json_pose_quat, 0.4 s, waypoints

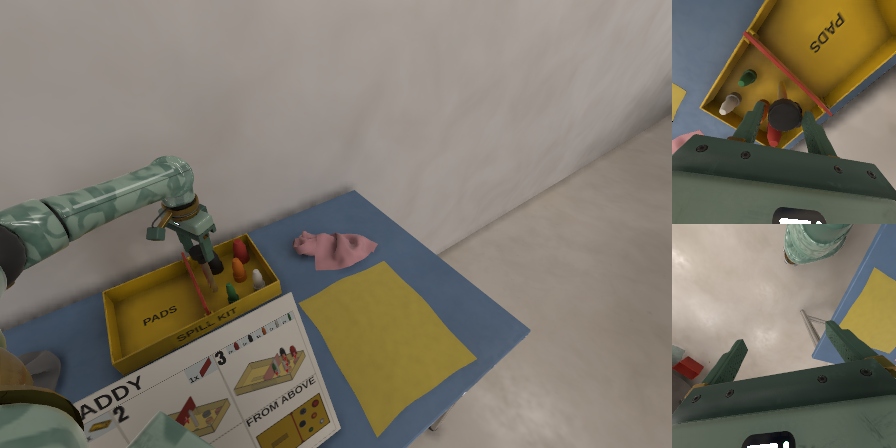R 306 -300 352, 0 0 -100, 0 100 0, 110. L 413 549 156, -1 4 -100, 2 100 4, 53. Base. Head 26 41. Camera 102 37 683, 68 33 -66, 43 -90 0
{"right": {"position": [0.306, -0.300, 0.352], "rotation": [0.000, 0.000, -1.000, 0.000], "gripper": 0.110}, "left": {"position": [0.413, 0.549, 0.156], "rotation": [0.006, -0.009, -1.000, -0.020], "gripper": 0.053}, "base": [0.000, 0.000, 0.000], "head": [0.449, 0.720]}

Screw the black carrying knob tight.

{"left": {"position": [0.412, 0.550, 0.156], "gripper": 0.045}, "head": [0.448, 0.720]}
